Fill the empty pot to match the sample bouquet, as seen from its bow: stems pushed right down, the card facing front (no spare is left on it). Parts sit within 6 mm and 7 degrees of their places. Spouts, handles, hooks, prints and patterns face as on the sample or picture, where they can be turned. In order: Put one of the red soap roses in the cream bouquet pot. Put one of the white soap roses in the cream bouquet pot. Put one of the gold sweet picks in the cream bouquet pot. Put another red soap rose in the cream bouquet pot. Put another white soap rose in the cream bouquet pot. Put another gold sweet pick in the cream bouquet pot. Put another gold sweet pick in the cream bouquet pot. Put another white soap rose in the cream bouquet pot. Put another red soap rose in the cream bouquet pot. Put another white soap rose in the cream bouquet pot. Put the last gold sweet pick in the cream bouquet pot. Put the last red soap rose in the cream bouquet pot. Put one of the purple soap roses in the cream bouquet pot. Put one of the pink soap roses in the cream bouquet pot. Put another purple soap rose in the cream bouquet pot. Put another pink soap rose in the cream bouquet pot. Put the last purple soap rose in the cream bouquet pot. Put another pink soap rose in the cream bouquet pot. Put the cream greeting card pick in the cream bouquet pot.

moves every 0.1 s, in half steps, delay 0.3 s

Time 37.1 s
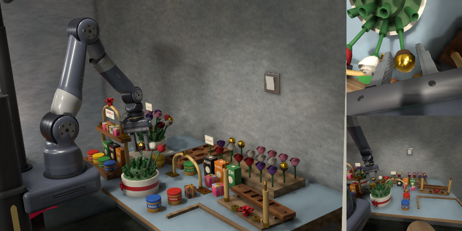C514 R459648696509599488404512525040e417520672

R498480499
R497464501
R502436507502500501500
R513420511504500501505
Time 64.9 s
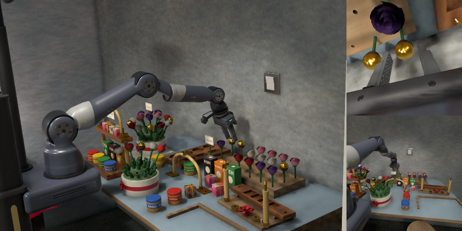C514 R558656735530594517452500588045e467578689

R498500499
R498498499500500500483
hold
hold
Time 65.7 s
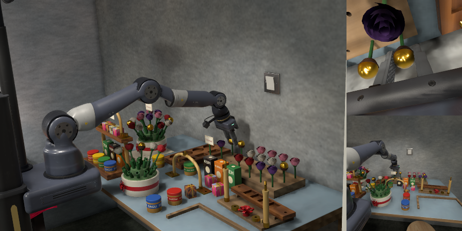C514 R559660736530594517452500588031e468583690

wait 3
R498498499
hold
R496498499
hold
hold
R498482499
R498464499
R499436497503498499500
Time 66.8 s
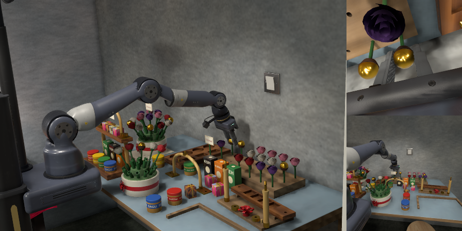C514 R559660736530594517452500588031e468582689

R495416496503496499500
R489398489503494499500
R480400481505492498500
R467408470508490497500
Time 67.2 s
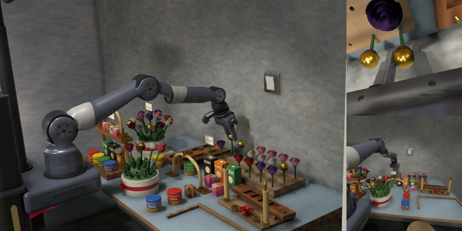C514 R559653736530594517452499587031e467578689

R454416458508488497500
R443430447508488497500
R436446440510486497500
R429462435510486496500
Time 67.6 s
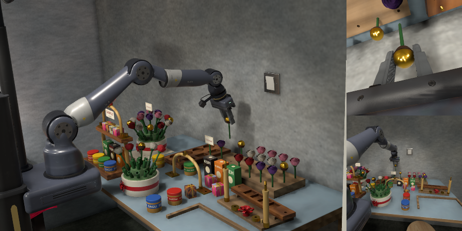C514 R553630731531592524445497584031e459554681

R427470430509486495500
R425482429508486497500
R423490429510484497500
R423496429510484496500
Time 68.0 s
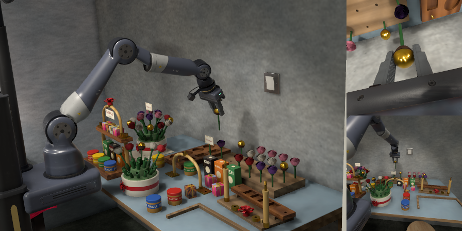C514 R541620720531589533438493578031e448538672

R421500428510484496500
R421506428510484496500
R423508429508482497500
R424510431508482497500
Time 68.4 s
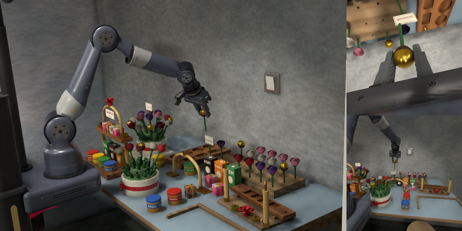C514 R522617703530584545428490569031e432524658

R422512430510482496500
R424514431510484496500
R425512429510484496500
R423512429509482495500
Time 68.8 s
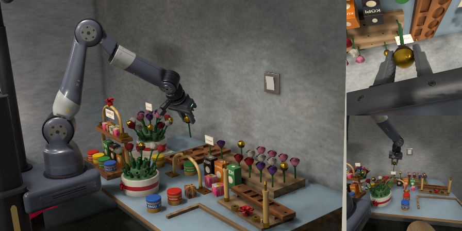C514 R505619688527579555419488558031e423519650

R422514430509482495500
R422514430510484497500
R423514429510486497500
R423514429508484497500
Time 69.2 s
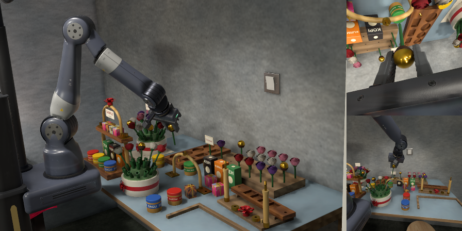C514 R488622672523573564412487547031e417517643

R423516429508484497500
R424524431507486498500
R429532435505488498500
R442546447505488498500
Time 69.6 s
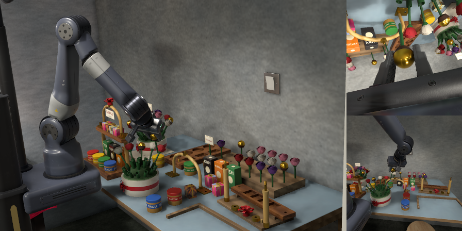C514 R471624657519567572408487536031e415518635

R455556461504490500500
R475550477502492501500
R489534489
R499516497500498500500
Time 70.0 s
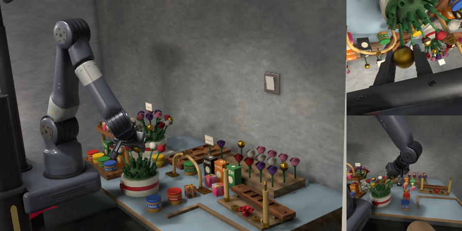C514 R458631646515563576405488529031e418520627

hold
R499500502
hold
R500500500
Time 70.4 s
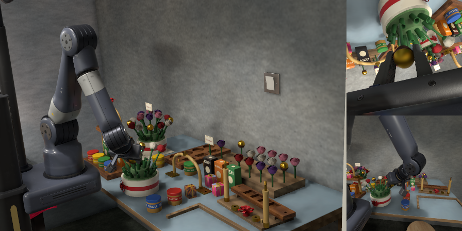C514 R455638642512562578404488525031e423525619

hold
R502500501
hold
R502500501
hold
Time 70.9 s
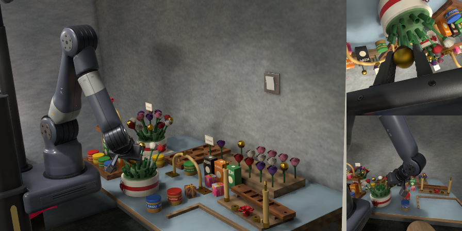C514 R455638643512562578404488525031e423525619

hold
hold
R500496515
R502492529501498503500
R500500526
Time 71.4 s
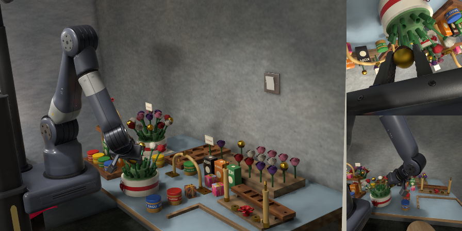C514 R456639643512562578404488525031e424525619

R500512515
R499518513
R499520513
R499524514
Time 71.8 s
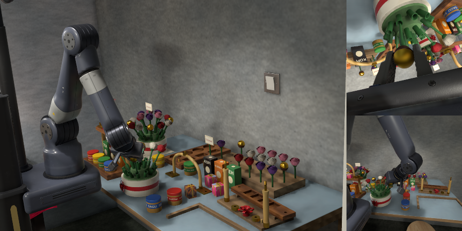C514 R456639647511562578404487524031e424524622

R500526517
R500522517
R499518513
hold
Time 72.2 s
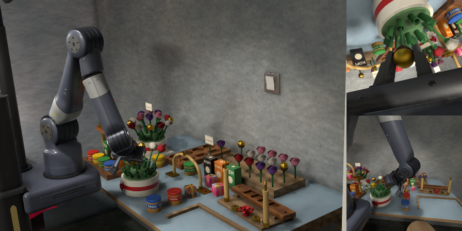C514 R456643650511561578404487524031e429527620

R500508506
hold
hold
R500506506497500501510
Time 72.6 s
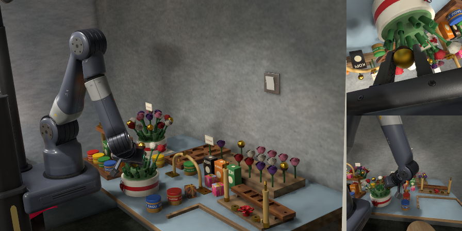C514 R456645651511561578404487524031e430528619

R500506506497500501509
R500502504500500500500
R499498497
R500496496
R500496496
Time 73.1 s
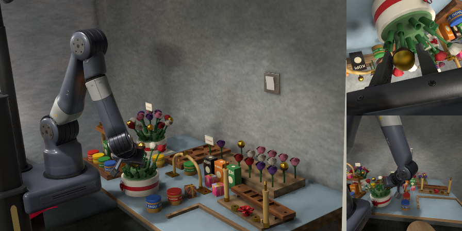C514 R456646652511562578404487524040e431528620

R498490488
R498480478
R509464467498502499500
R523454468497504501505
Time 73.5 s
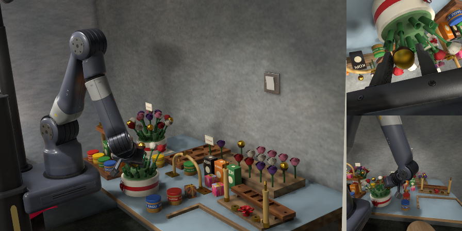C514 R456645651511562578404487524040e430528619

R548464504497508503500
R573480544495512502500
R583490563492514503500
R582492565490514503500
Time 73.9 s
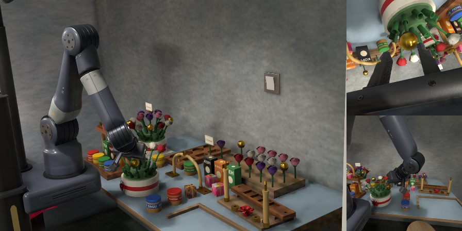C514 R459637645513563577405486527045e424524621

R584492566490516503500
R584494565490518503500
R584492565490520503500
R583492563490520503500
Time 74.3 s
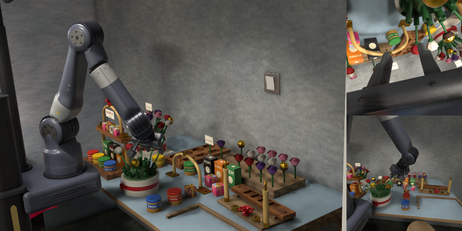C514 R479635659519569570409486538045e427522634

R581492562490520503500
R582494565490520503500
R582494565490520503500
R582492565488520502500
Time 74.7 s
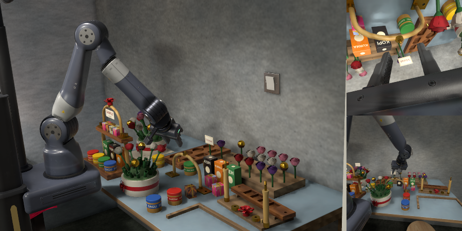C514 R498633673526575561416487552045e431523644

R581492562488520502500
R583492563490520503500
R583496563490520503500
R580500564490520503500
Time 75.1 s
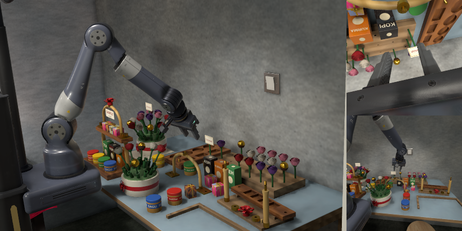C514 R513632686531580552423489563045e435525651

R580504564490518503500
R581508562490518503500
R580518560492518503500
R577526556492516503500
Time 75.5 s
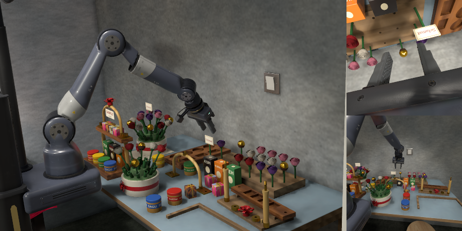C514 R534632701536585539435493575045e446534663

R574538553493516502500
R568550551493514502500
R557558540495512502500
R547558529496510500500
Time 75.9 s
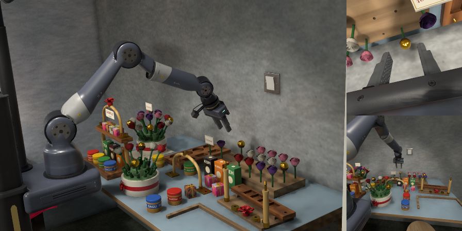C514 R551638714538588528445497583045e458549673

R528542516498506499500
R512526507498504499500
R506510502
hold
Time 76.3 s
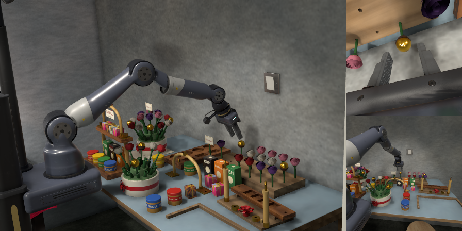C514 R561649721538590522451500587045e465563679

hold
hold
hold
hold
R497496497
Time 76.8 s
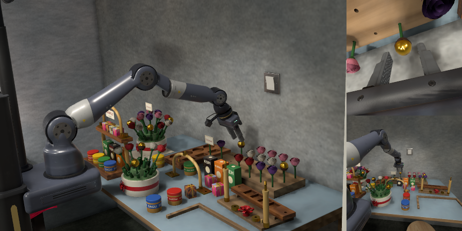C514 R563651721539590521452501588045e467568680

hold
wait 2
R506516502
R515532506503500499500
R517538507
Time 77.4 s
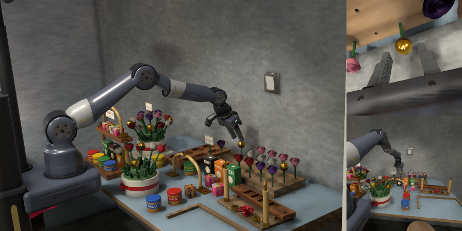C514 R563651721539590521452501588045e467567680

R516530504
R509522504
R506512502
R502504501
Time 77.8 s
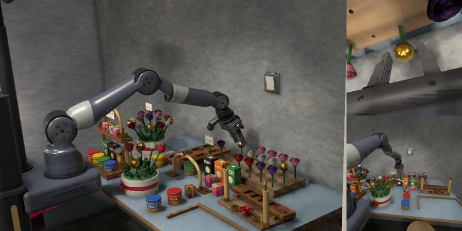C514 R565656722539590522452500588045e469573681

hold
hold
R498498499500500500482
hold
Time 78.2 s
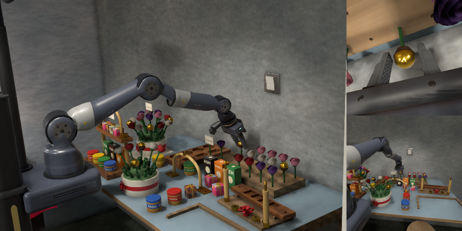C514 R567660723539589522452500588045e471578682

R498500499
hold
hold
hold
R498500499500500500495
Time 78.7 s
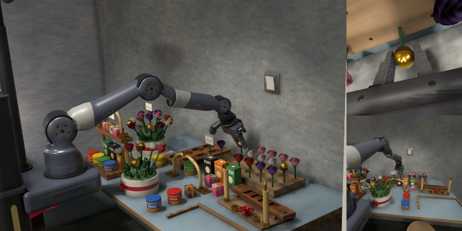C514 R567660723539589522452500588031e471578682

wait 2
R498484499
R498464499
R495432496499504502500
R487414490499506504500
R465412480498512506500
R440422466496518509500
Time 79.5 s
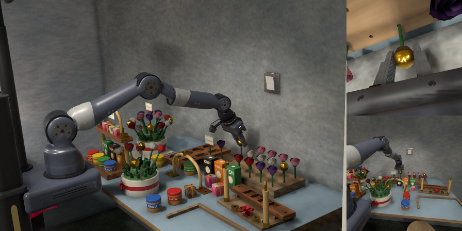C514 R567657723539589522452500588031e470576681

R423434456494522510500
R416448452493522512500
R414454451494524515500
R411456448493528517500
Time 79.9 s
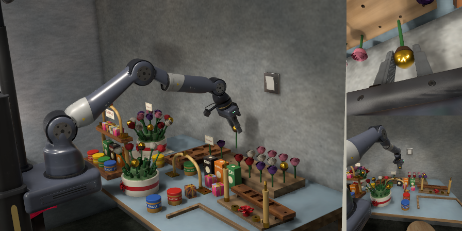C514 R560639719537591516460500592031e463560679

R411456448492528516500
R410456449491530518500
R408456449491530518500
R409456447491530518500
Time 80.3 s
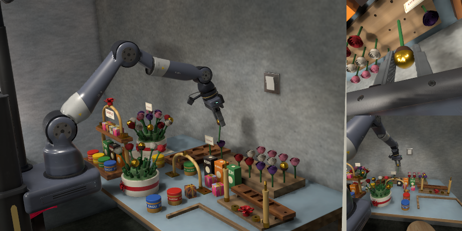C514 R541628708530595506478501598031e451542675

R409460447493530517500
R407464446491532518500
R406472445491532518500
R406482445492530516500
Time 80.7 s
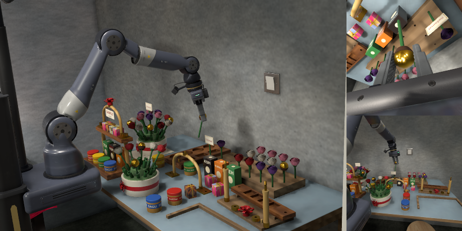C514 R522619697518598494500506600031e439531670

R404498445493528517500
R408516449493526517500
R422546454492526514500
R439570463493524512500
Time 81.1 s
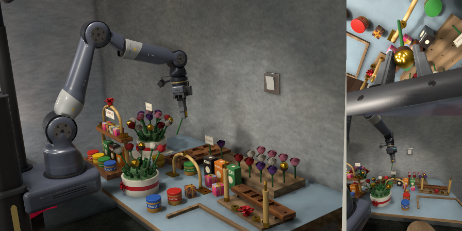C514 R501613686504599486522513597031e427523664

R459582477496520511500
R477580487496516509500
R490558494498510506500
R496536499499506502500
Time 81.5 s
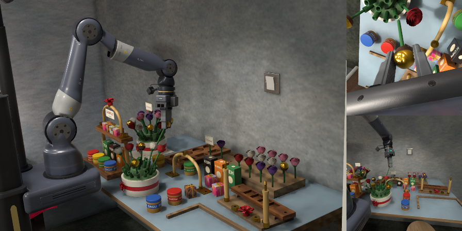C514 R483624675489598481540522589031e425521662

R498516499
hold
hold
hold
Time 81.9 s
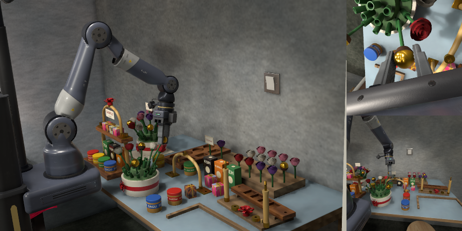C514 R481635674484597480545525586031e430524664

R509504488
R517508479499500502500
R519512473
R516514476
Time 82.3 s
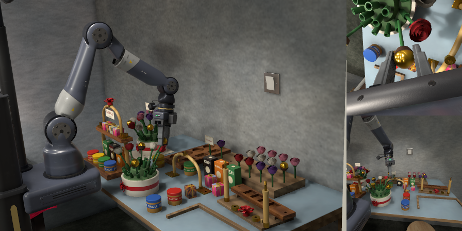C514 R482636674484597480545525586031e431525664

R506516485
R493516495
R487520499
R485520500
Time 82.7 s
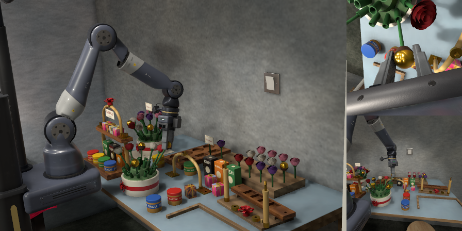C514 R485639669483597480545526586031e435526663

R482522502
R480526501
R483522500
R487518499
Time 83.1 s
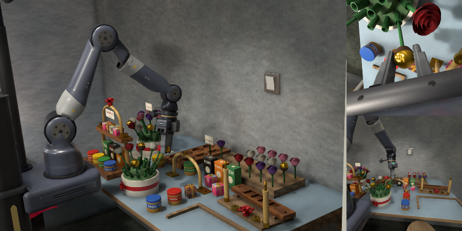C514 R483643669484597480545525586031e436527663

R492510499
R492506499
hold
hold
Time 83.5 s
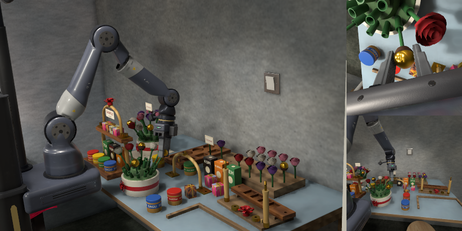C514 R481646669484597480545525586031e437528664

R492506499499500502510
R494504500499500502509
hold
R500496500
hold
R500494500
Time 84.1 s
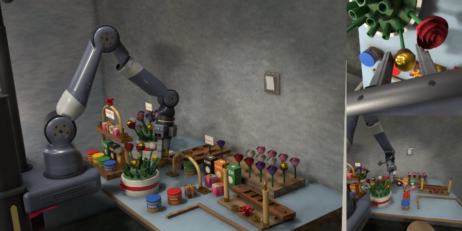C514 R480647669483596479545526586040e437528664

R501482503
R506468507
R521448513501496498500
R540440518504492495505
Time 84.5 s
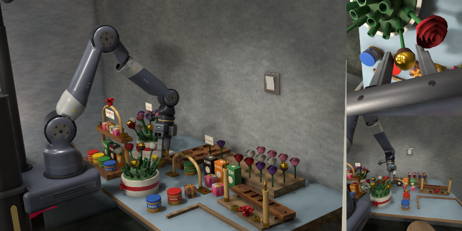C514 R480646670483596479545526586040e437528664

R567464520506486491500
R591498521504480489500
R603516522506474485500
R606518520508472484500
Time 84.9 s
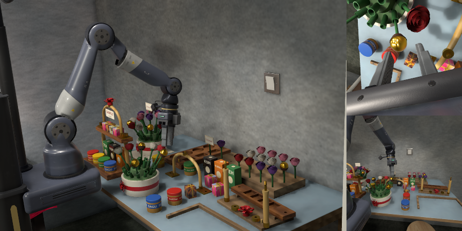C514 R490635673488597481540522589045e434526664

R605518518509472482500
R605520518508470480500
R602520519508468480500
R601518521509468482500
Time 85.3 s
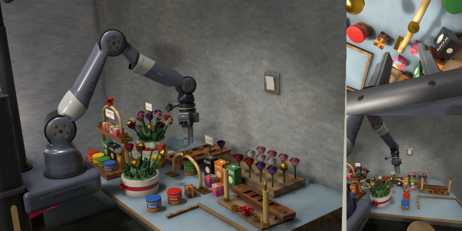C514 R513639678502599485524514596045e445534666

R602518519509470482500
R605520518510470480500
R604520520507470481500
R604518520507474481500
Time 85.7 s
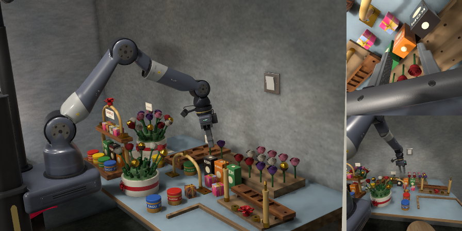C514 R535643682518598494502506600045e455543667

R594516518508478486500
R582514515507482488500
R558510512504488491500
R534506507502494494500
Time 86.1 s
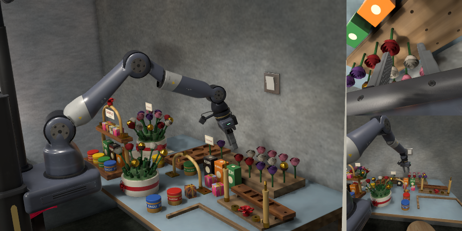C514 R558648687529596504482501598045e466557667

R514502503
hold
hold
hold
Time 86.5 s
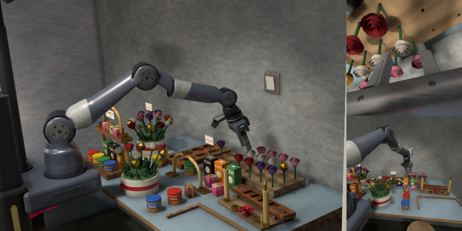C514 R567649689532594508477500597045e470566667

R510514497499500502500
R521530495500498504500
R520540497
R513536499499500502500
R506524500
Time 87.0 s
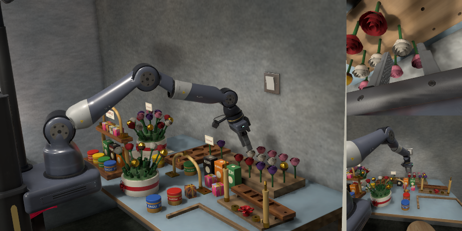C514 R568651689532594508477500597045e471568667

R504514501
hold
hold
R496498499500500500479
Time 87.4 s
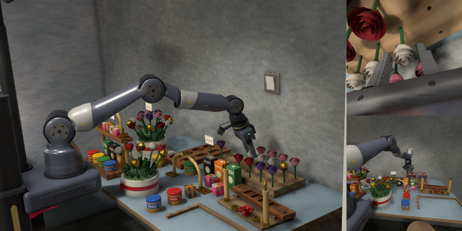C514 R571658688530595508476499597045e475578667

hold
R498498499
hold
hold
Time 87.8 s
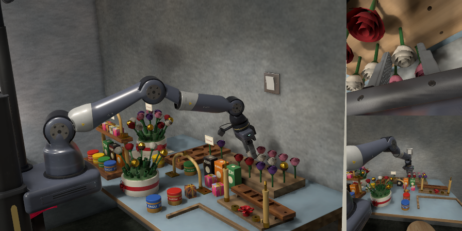C514 R572659688530595508476500597039e475578667

hold
hold
R498484499
R498464499501500498495
